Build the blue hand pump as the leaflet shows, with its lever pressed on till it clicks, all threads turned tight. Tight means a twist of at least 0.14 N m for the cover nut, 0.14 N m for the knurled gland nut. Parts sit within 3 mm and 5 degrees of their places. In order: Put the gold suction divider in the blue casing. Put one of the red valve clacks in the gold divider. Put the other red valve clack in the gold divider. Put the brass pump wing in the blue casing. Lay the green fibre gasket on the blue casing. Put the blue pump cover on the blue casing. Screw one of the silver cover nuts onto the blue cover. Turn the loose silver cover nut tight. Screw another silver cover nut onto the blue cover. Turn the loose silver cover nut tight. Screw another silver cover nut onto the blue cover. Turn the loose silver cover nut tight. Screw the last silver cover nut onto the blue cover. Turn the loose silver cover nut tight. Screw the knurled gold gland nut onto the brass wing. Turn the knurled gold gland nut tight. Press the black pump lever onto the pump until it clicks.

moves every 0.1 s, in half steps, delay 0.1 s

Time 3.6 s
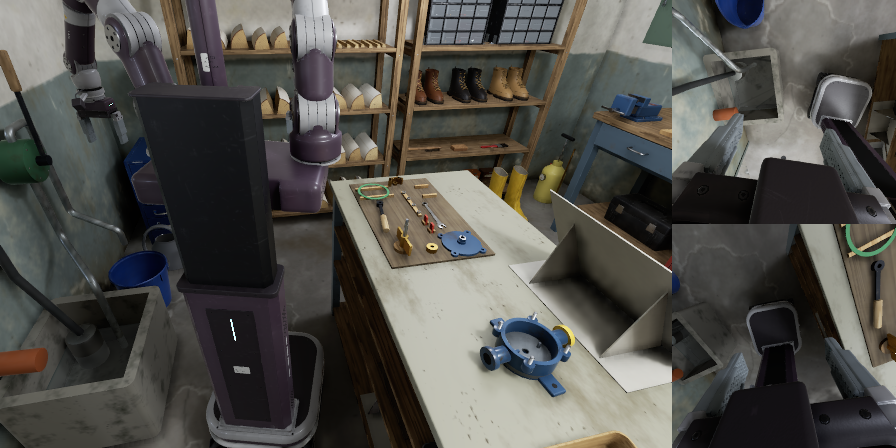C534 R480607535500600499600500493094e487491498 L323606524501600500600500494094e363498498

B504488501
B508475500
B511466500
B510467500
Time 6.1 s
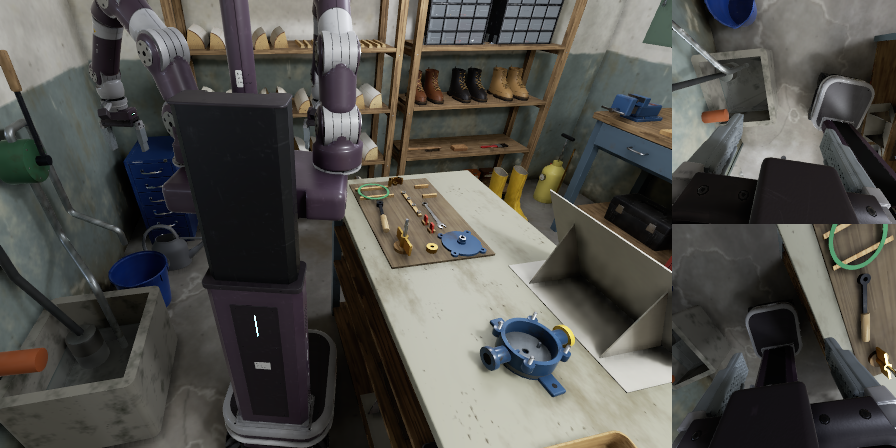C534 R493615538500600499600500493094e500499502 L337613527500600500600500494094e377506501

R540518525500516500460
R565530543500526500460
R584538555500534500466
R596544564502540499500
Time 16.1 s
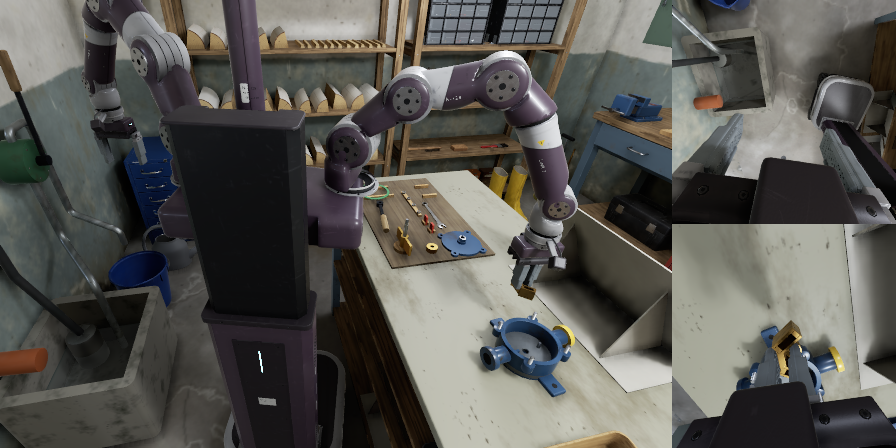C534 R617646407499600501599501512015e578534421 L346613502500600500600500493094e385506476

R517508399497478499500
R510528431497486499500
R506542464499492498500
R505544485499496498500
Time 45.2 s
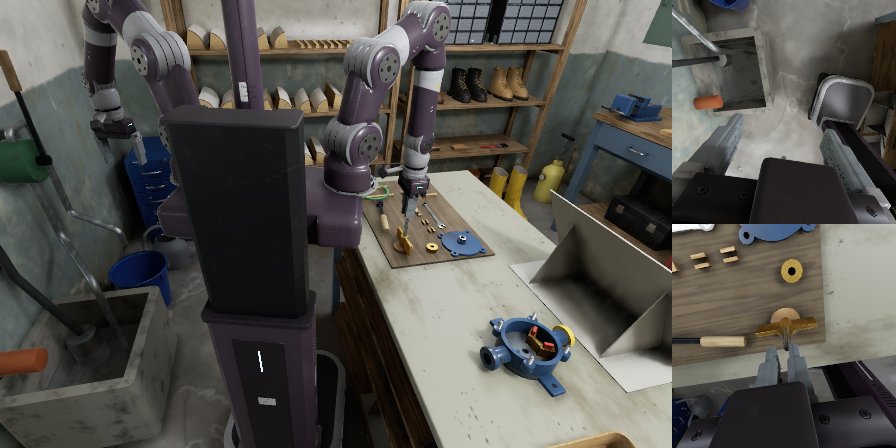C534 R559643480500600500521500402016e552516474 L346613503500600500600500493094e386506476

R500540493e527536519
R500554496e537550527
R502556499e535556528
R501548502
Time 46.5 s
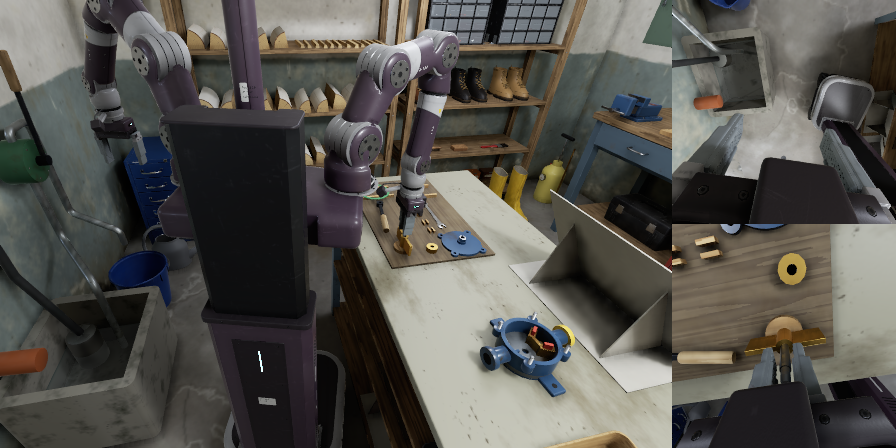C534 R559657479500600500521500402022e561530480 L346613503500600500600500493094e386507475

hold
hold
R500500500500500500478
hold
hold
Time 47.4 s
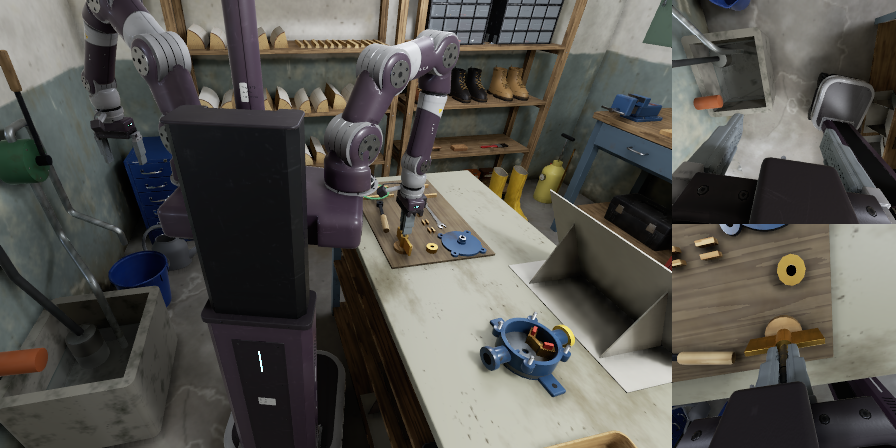C534 R559657479500600500521500402011e561530480 L346613503500600500600500493094e386507475

R501458497
R506438490
R512432477e483436459 Le500502500
R531442447500498500500e504446437
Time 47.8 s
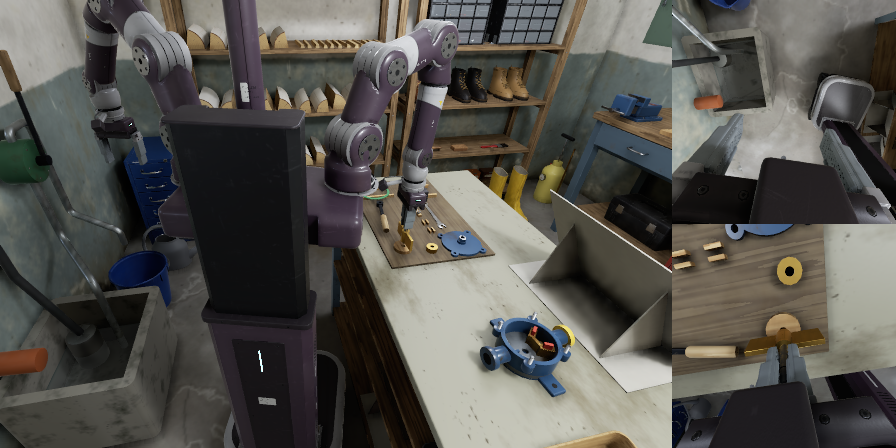C534 R560650478500600500521500402011e558523476 L346613503500600500600500493094e386507475

R551460414e530466417 Le498500501
R565478394500498500500e535480402
R566486389499496498500e522494399
R568486388e506498401
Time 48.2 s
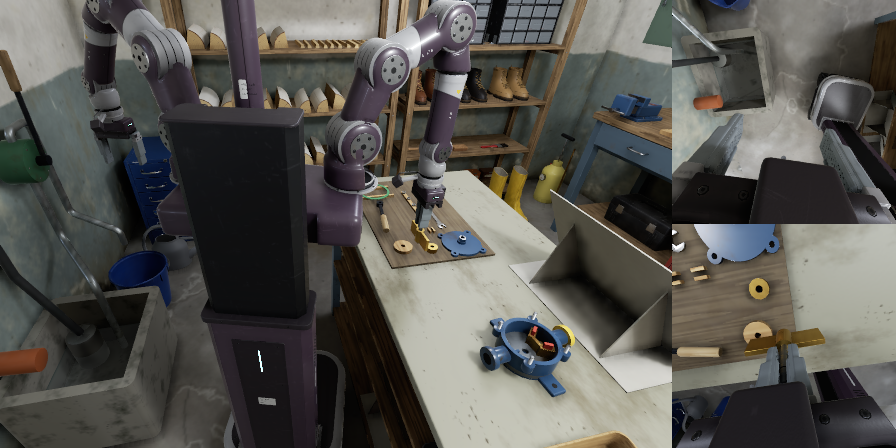C534 R568642463500600500522500402011e563515461 L346613503501600500600499493094e386507476

R569482389499498498500e501498407
R568482388499498498500e503504415
R566488384497496499500
R567488386
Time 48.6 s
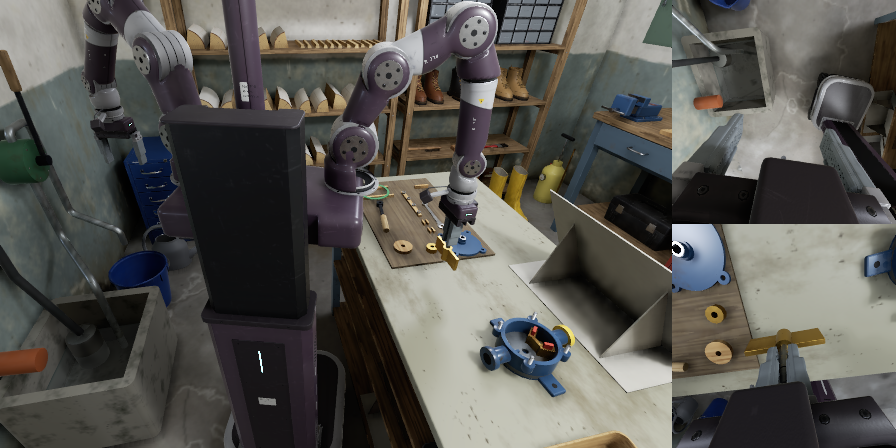C534 R582640441500600501524501403011e565515441 L346613503500600500600500493094e386507475

R568488388497498499500
R565488387499498498500
R565488387499496498500
R565488387
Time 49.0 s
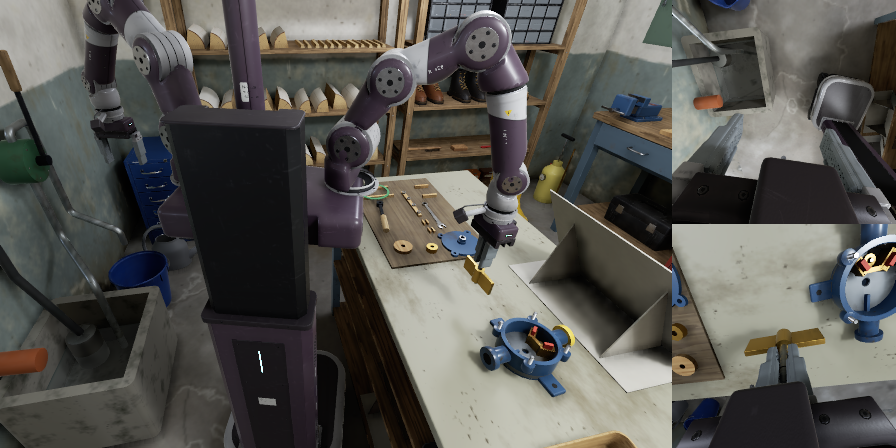C534 R596638418499600501526501404011e567518426 L346613502500600500600500493094e386507475

R566488389496498498500
R562492393496498498500
R558498401
R544514425499498498500
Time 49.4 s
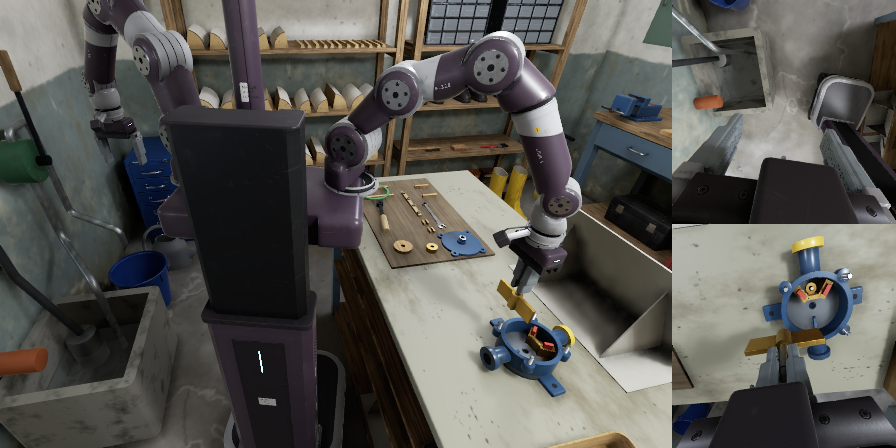C534 R609637395499600501529501404011e570526415 L346613502500600500600500493094e386507475

R528530453
R515540477
R507538491
R502522499
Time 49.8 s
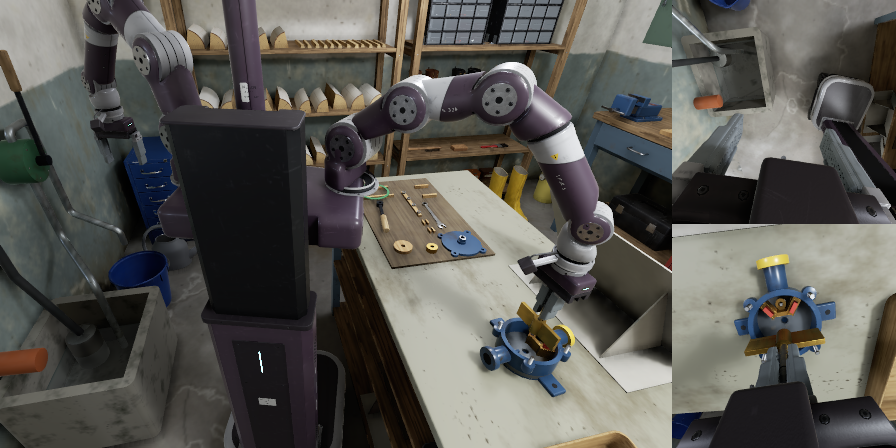C534 R616642384499600501530501404011e574536408 L346613502500600500600500493094e386507475

hold
R500496500
hold
R498496501
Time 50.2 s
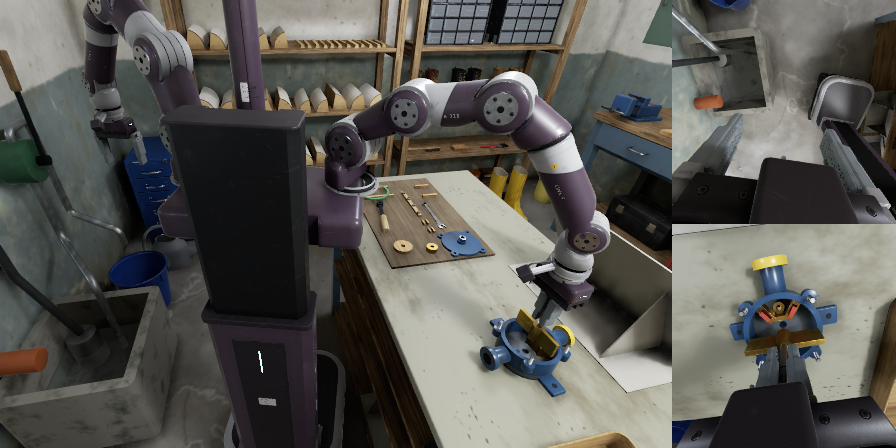C534 R616646383500600500530500404011e575539407 L346613502500600500600500493094e386507475

R498500504
R498506504499498498500
R498508504
R499510503
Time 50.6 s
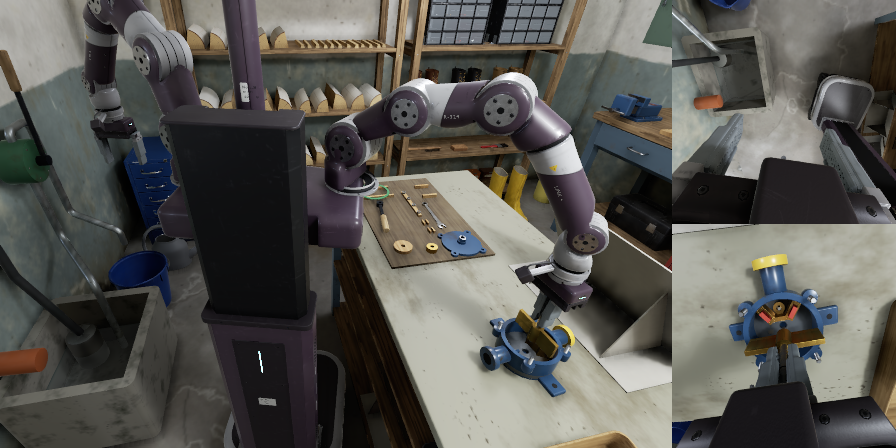C534 R616648384500600500530500405011e575539407 L346613502500600500600500493094e386507475

R499516503
R498522501
R498524501
R498524501
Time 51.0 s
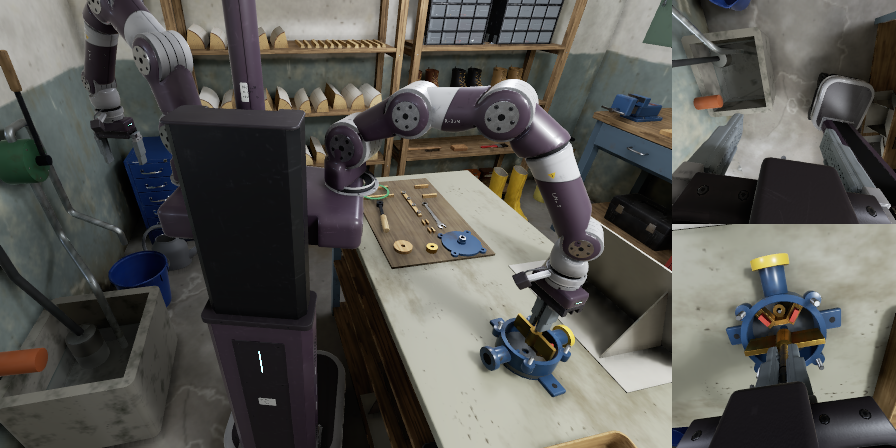C534 R616652384500600500530500405011e576542407 L346613502500600500600500493094e386507475

R498520504
R497514502
R498510501
R498510501
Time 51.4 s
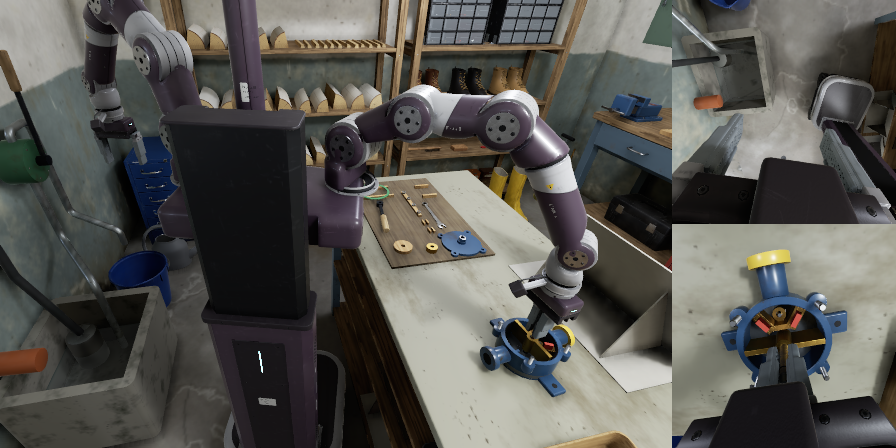C534 R616657384500600500530500405011e577546406 L346613502500600500600500493094e386507475

R501506502
hold
hold
R498500501500500500510
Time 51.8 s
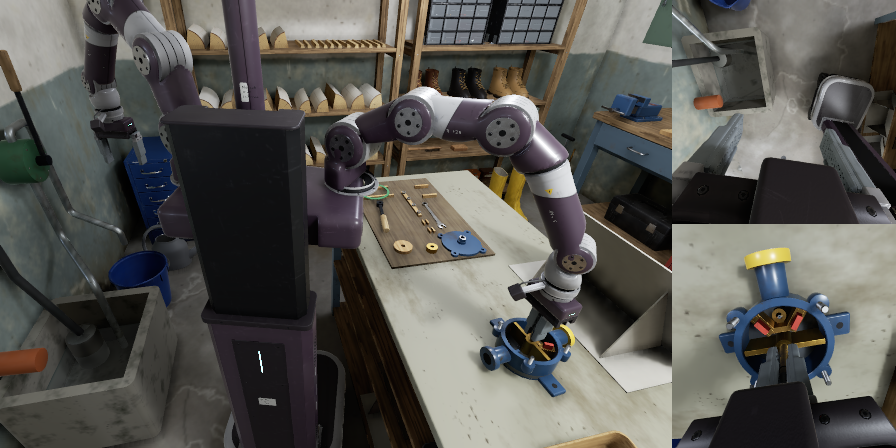C534 R616659384500600500530500405011e578548406 L346613502500600500600500493094e386507475

R498500501500500500508
hold
hold
hold
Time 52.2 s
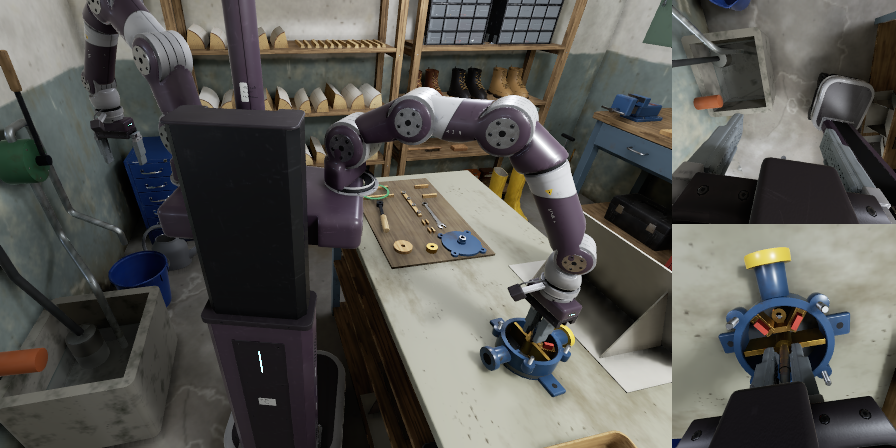C534 R616659384500600500530500405019e578548406 L346613502500600500600500493094e386507475

hold
hold
hold
R498498504
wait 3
R499480503
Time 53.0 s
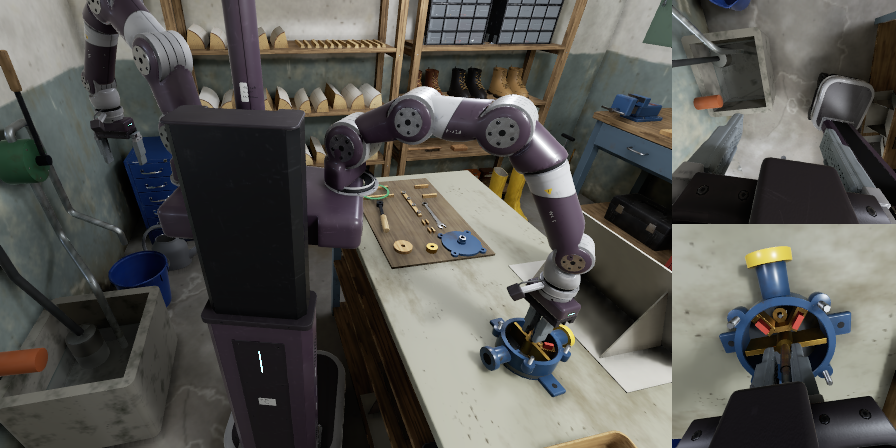C534 R616659384500600500530500405019e578548406 L346613502500600500600500493094e386507475

R498462501
R500446500
R499438503
R497428518498498501500
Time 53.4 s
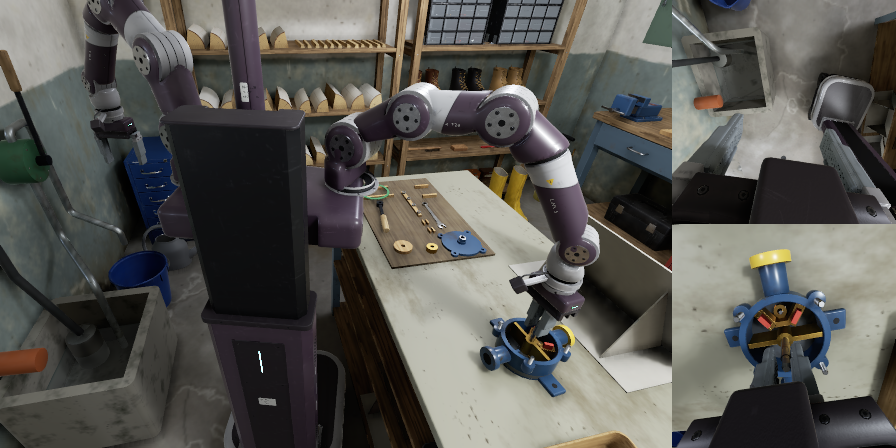C534 R616653384500600500530500405019e576543407 L346613502500600500600500493094e386507475

R496428537498492501500
R492454577500484500500
R490484613501476502500
R488504633501472502500
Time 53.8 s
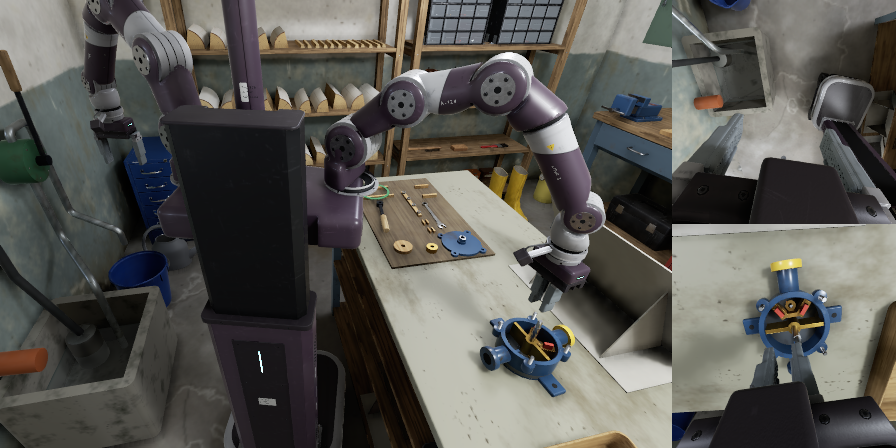C534 R615640392501600499536499407019e573531413 L346613502500600500600500493094e386507475

R489512634501472502500
R487514635503472501500
R486512634503472501500
R486512634502472499500
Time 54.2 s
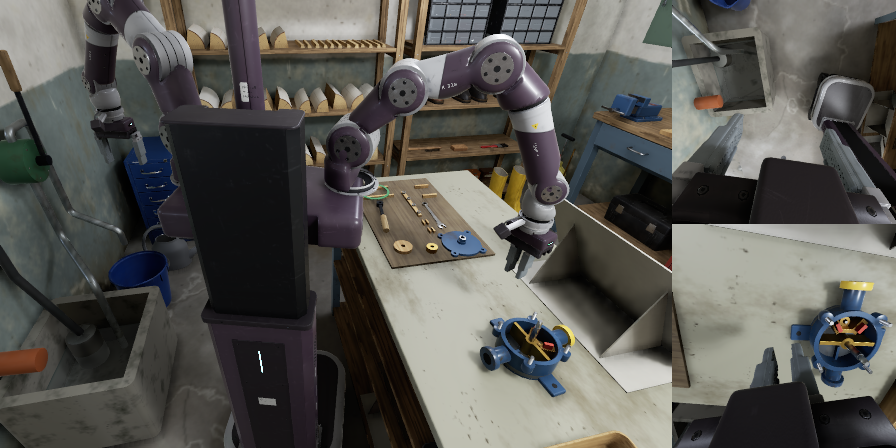C534 R613642419500600499553499415019e575526428 L346613503500600500600500493094e386507475

R484512635502472499500
R482512634503472501500
R476514633503470501500
R474514632503470501500
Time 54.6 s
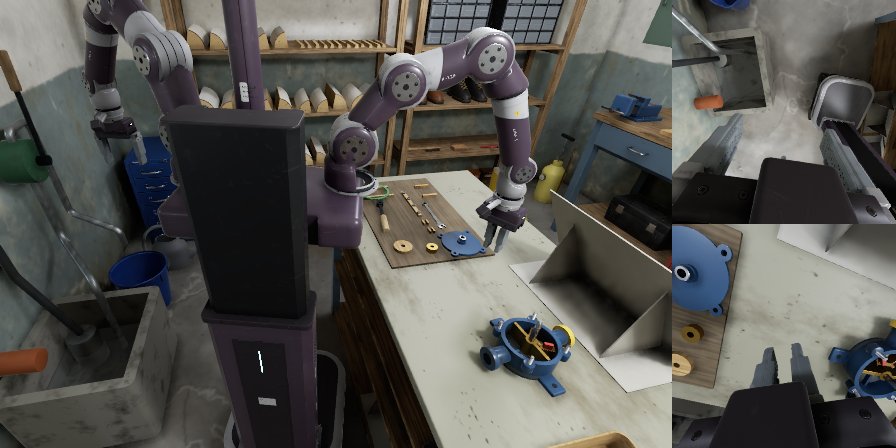C534 R610644443501600499567499426019e576526445 L346613502500600500600500493094e386507475

R471512631503472501500
R465512630503472501500
R460512628502470499500
R456514626502470499500
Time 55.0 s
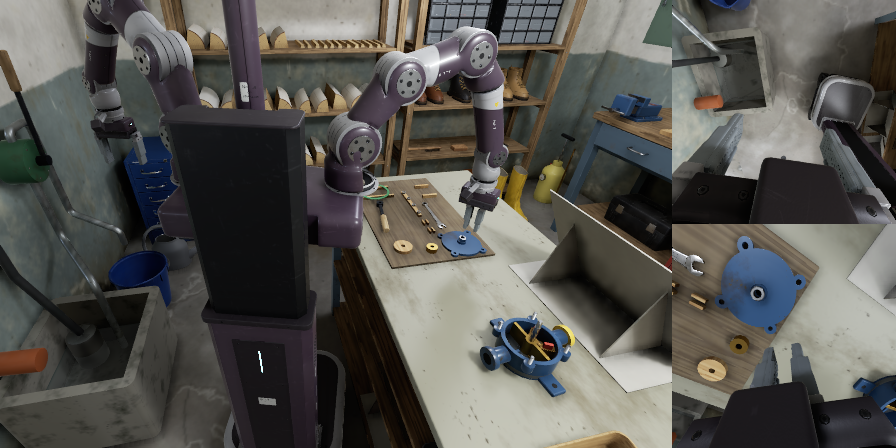C534 R604647473500600499582499443019e574527463 L346613503500600500600500493094e386507475

R453514625503472501500
R448512624503472501500
R445512623503470501500
R441512621503470501500
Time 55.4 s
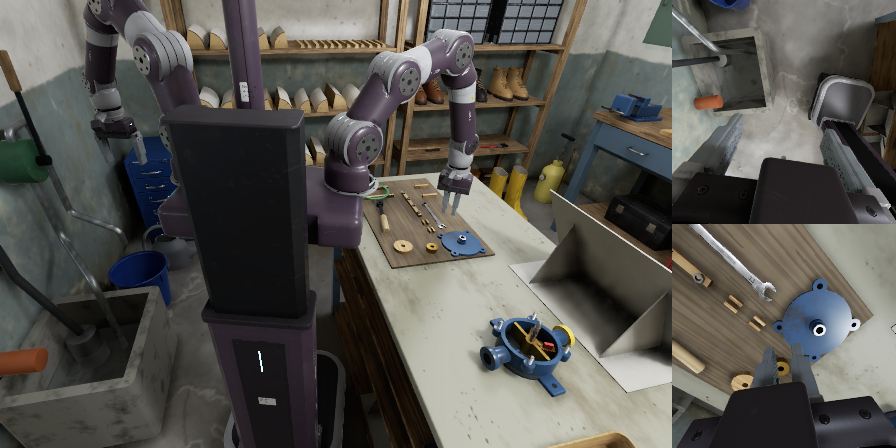C534 R594649498501600499592499461019e567530480 L346613503500600500600500493094e386507475

R440512619503472501500
R438512618503472501500
R438512618503472501500
R439512617501472502500
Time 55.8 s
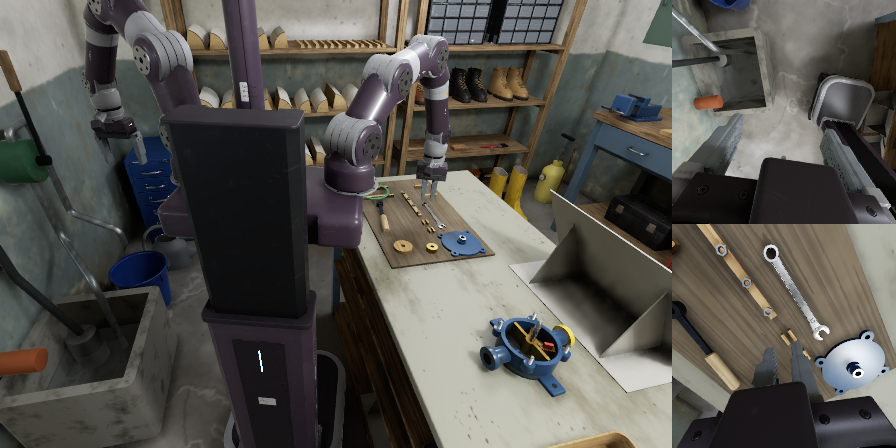C534 R582652523501600499598499481019e558535496 L346613503500600500600500493094e386507475

R439512617501472502500
R439512617503470501500
R438514616503470501500
R442516611503474501500
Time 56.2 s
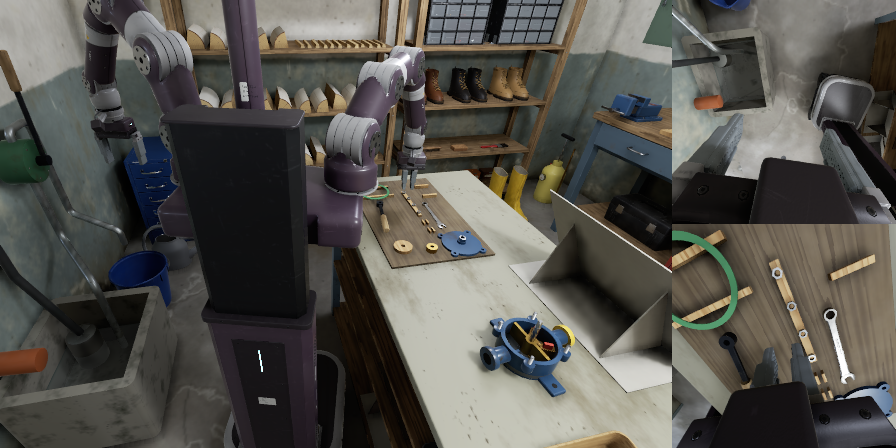C534 R569655547501600499600499502019e549544508 L346613503500600500600500493094e386507475

R446520602503476501500
R460530577503482501500
R475542548503488501500
R488548523503494501500
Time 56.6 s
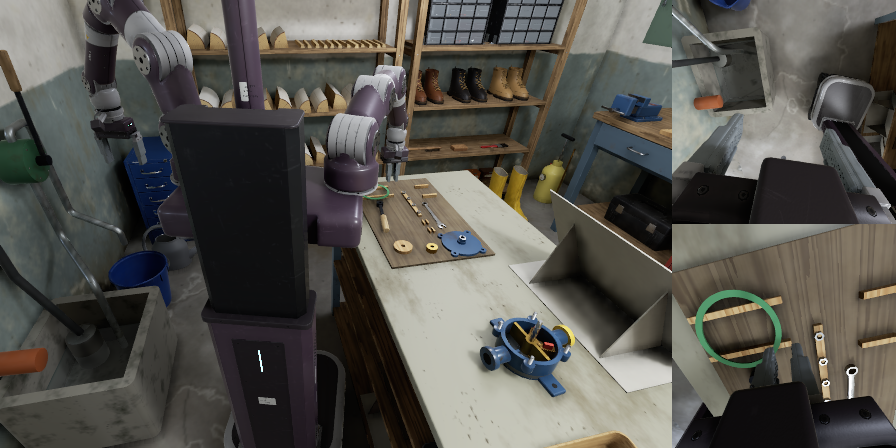C534 R559658566501600499599500517019e541558517 L346613503500600500600500493094e386507475

R496546509
R498530501
hold
hold
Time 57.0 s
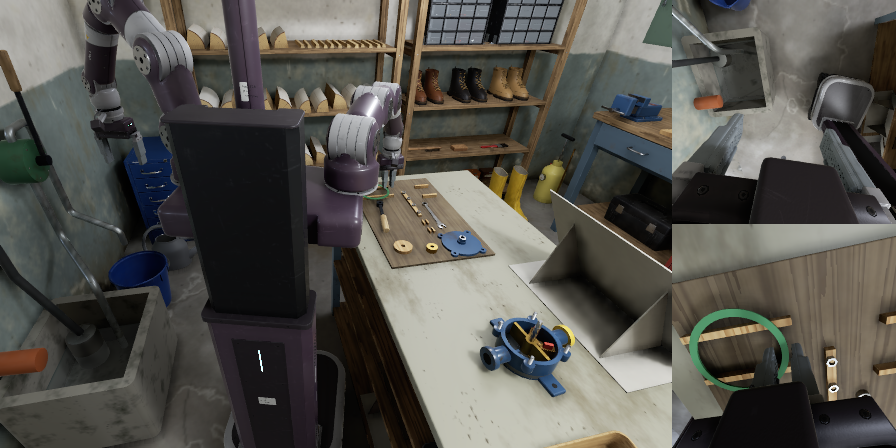C534 R557668571500600499598500521019e540568519 L346613503500600500600500493094e386507475

hold
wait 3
R502498496
hold
hold
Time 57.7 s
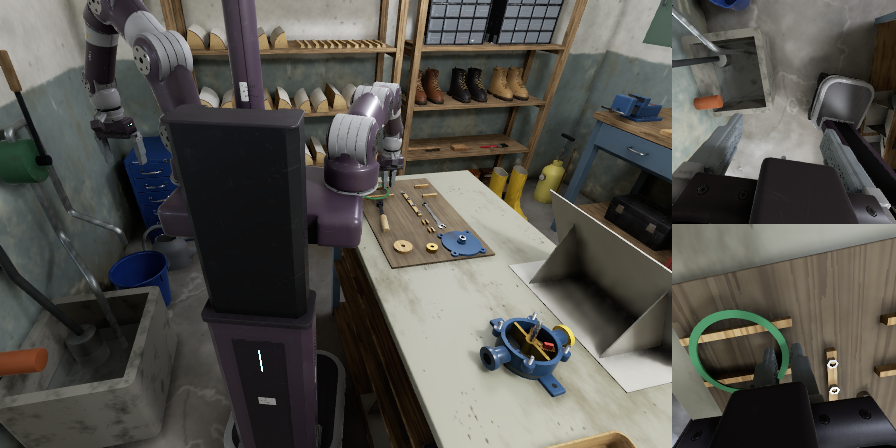C534 R557668571500600500598500521019e540567519 L346613503500600500600500493094e386507475

hold
R501508497
R500516496
R500518496
R499512498
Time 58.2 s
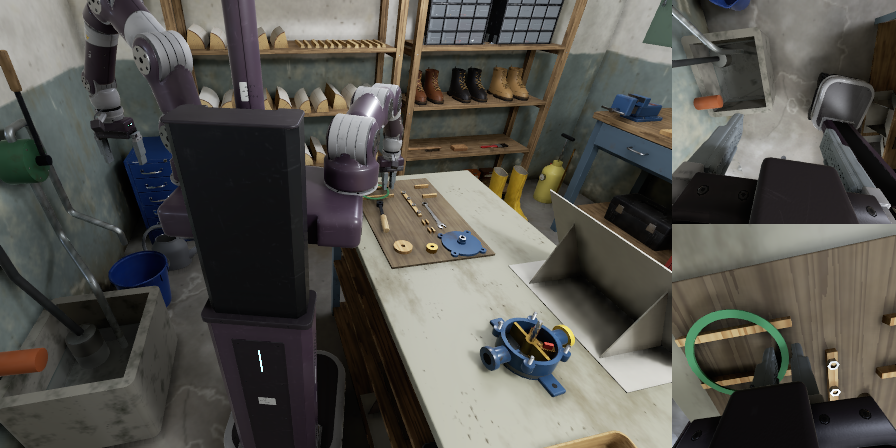C534 R557670571500600500598500521019e540569519 L346613503500600500600500493094e386507475

R500506500
hold
R501498497
hold
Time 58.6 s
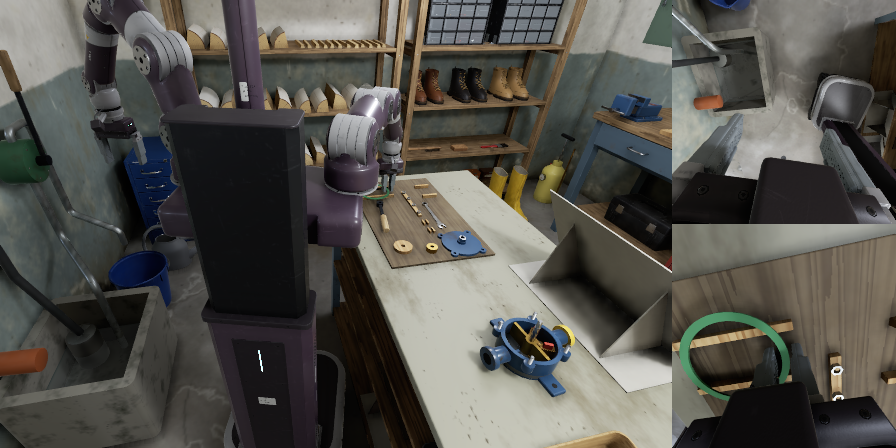C534 R557672571500600500598500521019e540571519 L346613503500600500600500493094e386507475

R501498497500500500489
hold
hold
R501498497500500500497
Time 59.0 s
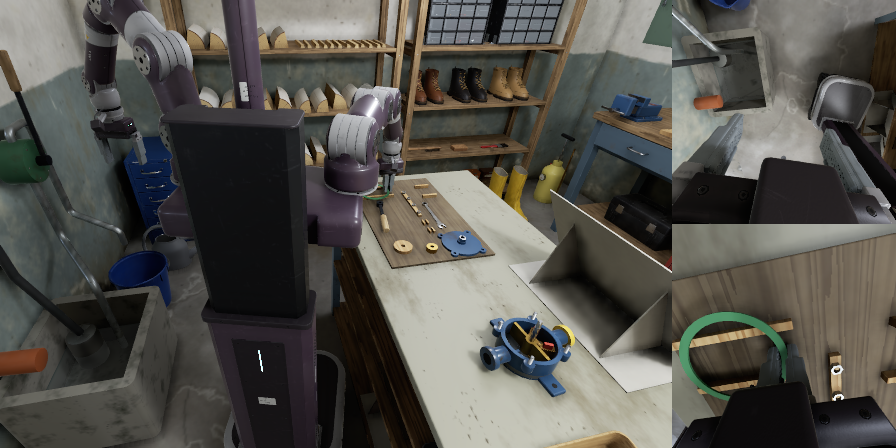C534 R557672570500600500598500521010e540571519 L346613503500600500600500493094e386507475

hold
hold
R500498500
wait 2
R501498497
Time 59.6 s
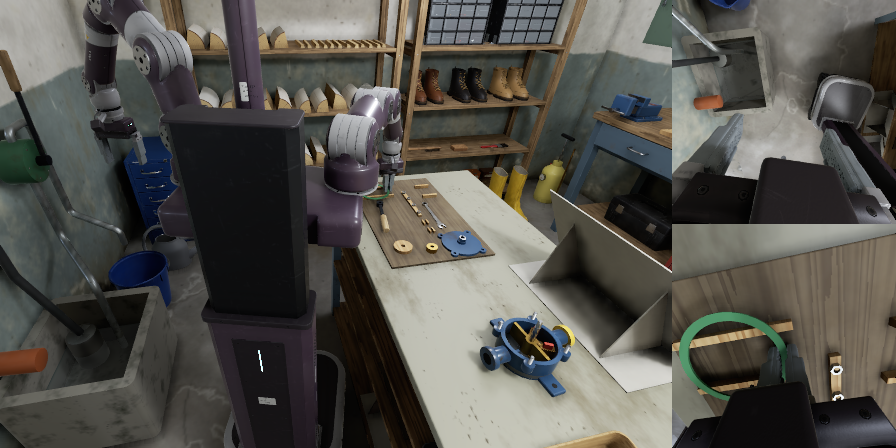C534 R557672571500600500598500521009e540571519 L346613503500600500600500493094e386507475

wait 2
R501490497
R501480497
R506456490
R511436475
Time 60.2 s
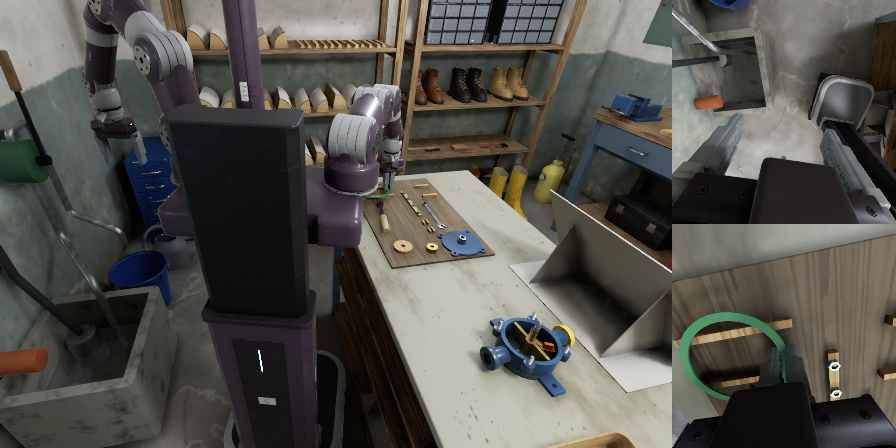C534 R557669570500600500598500521009e540569519 L346613503500600500600500493094e386507475

R529440439500498500500
R547458403
R560474381498498501500
R564482376498498501500
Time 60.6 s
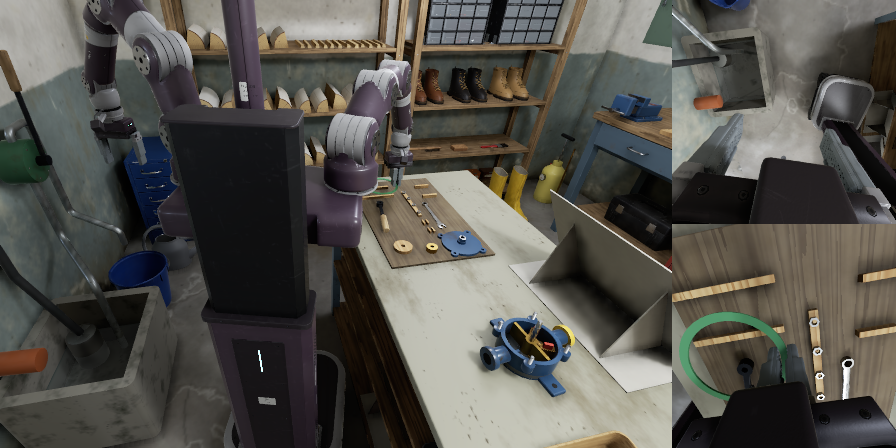C534 R562659559501600501598499522009e544552514 L346613503500600500600500493094e386507475

R563486374
R560486374498498501500
R560486374e554458442 Le500502500
R563486374497498499500
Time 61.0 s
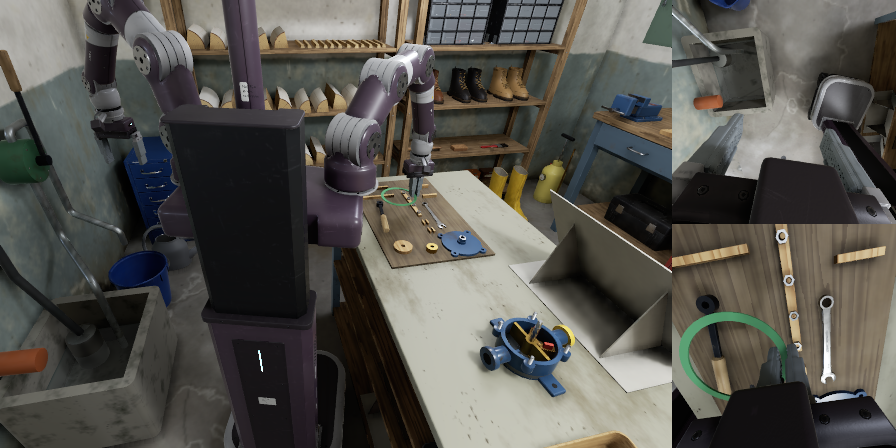C534 R577656531500600501597500523009e554540502 L346613503500600500600500493094e386507475

R562486373
R560486374
R559486372497498499500
R556484371
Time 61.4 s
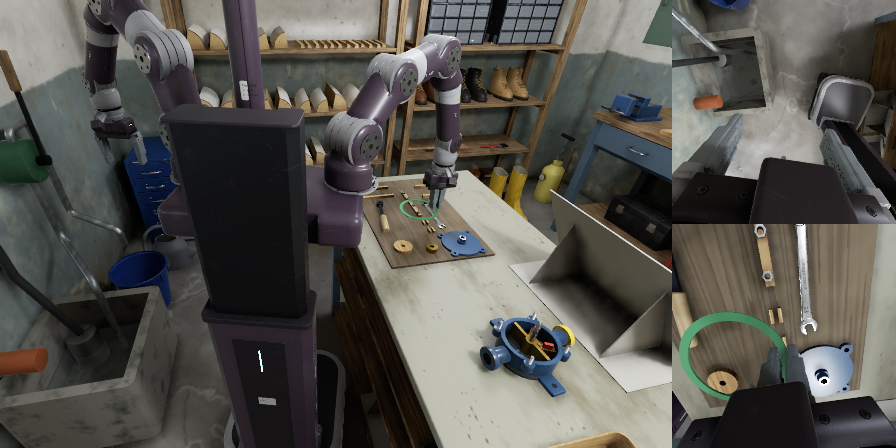C534 R589653506500600501597500524009e565533488 L346613503500600500600500493094e386507475

R554486371
R553486369497498499500
R551486370
R550484368
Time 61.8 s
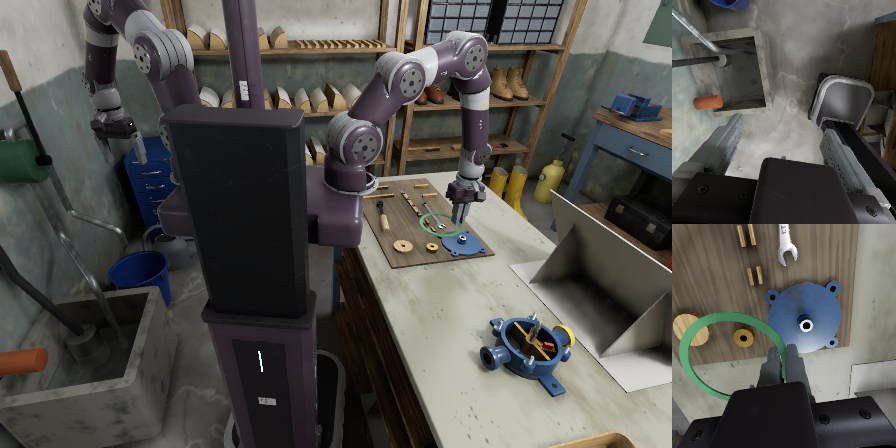C534 R601650480500600501597500526009e573530470 L346613503500600500600500493094e386507475

R547486368497498499500
R544486367
R542486366
R542484366497498499500e504502451 Le495494503
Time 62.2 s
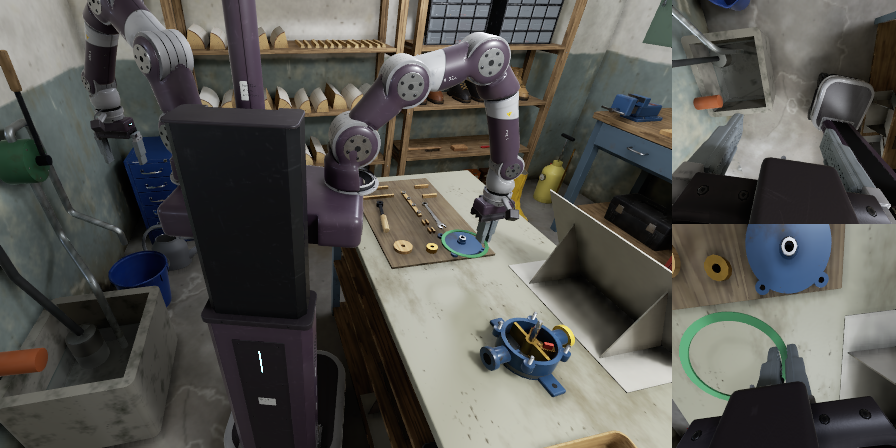C534 R610647453500600501596500527009e578528452 L346613503500600500600500493094e386507475

R541484364
R541484364
R538486364
R537486366497498499500
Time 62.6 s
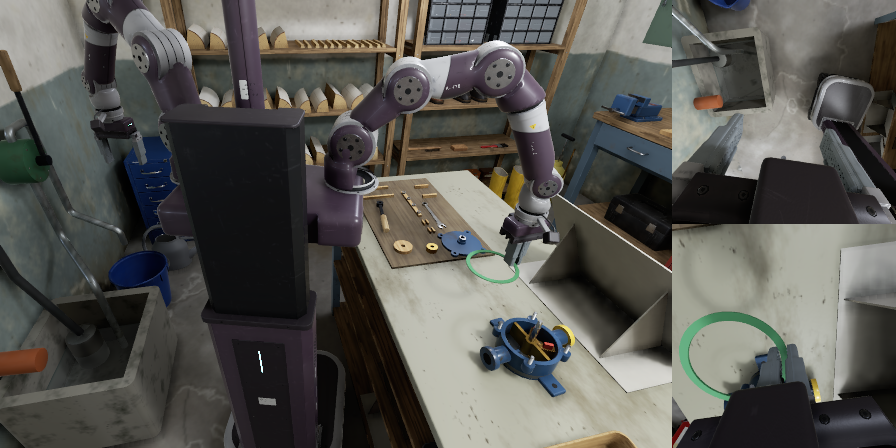C534 R619644426500600501596500528009e579530434 L346613503500600500600500493094e386507476

R537486366
R538488368497498499500
R532500386
R525514409
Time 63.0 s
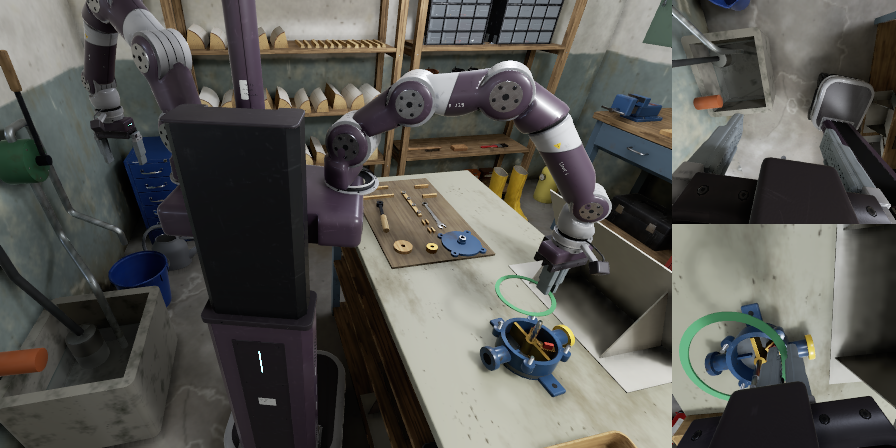C534 R627642399500600501596500529009e579536419 L346613502500600500600500493094e386507476

R515534440
R510548466
R504554486
R501548497
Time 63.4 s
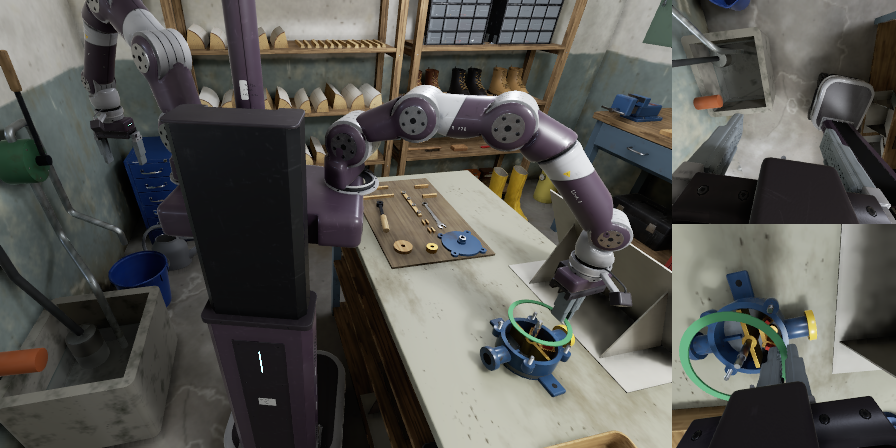C534 R630650388500600501596500529009e581547411 L346613502500600500600500493094e386507476

R500528500
hold
R500498500500498500500
hold
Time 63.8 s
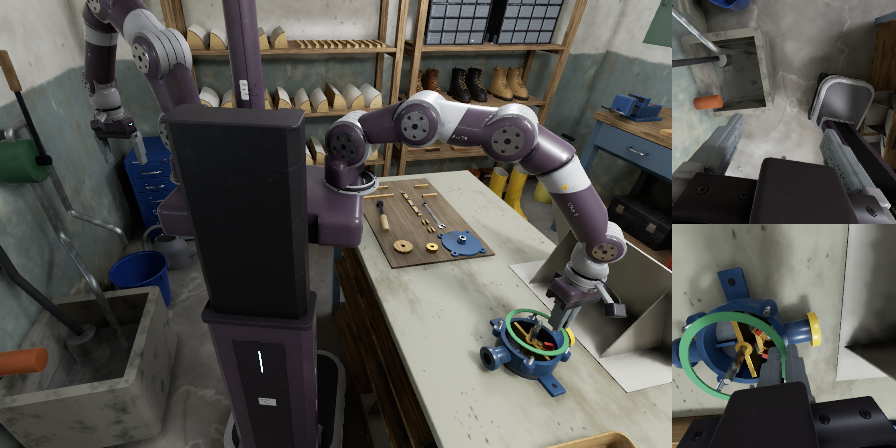C534 R630655388500600500596500529009e582553410 L346613502500600500600500493094e386507476

hold
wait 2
R498498504
hold
R498498504
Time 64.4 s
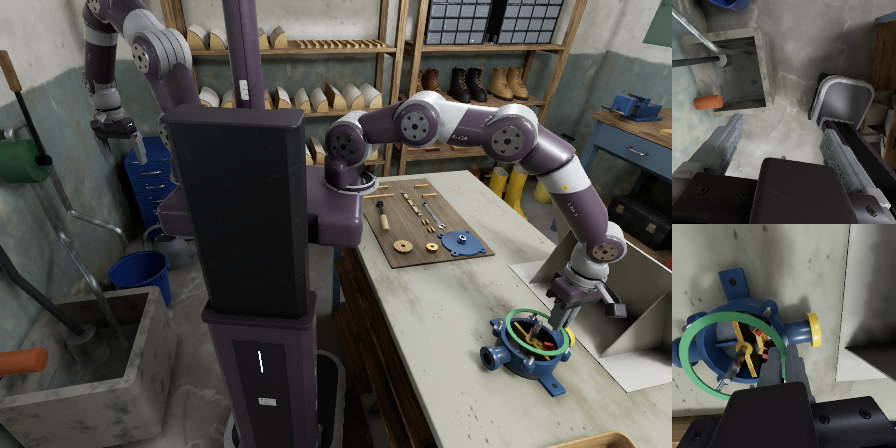C534 R630655388500600501595500530009e583553410 L346613502500600500600500493094e386507476

hold
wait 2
R498504501
R498510501
R498512501
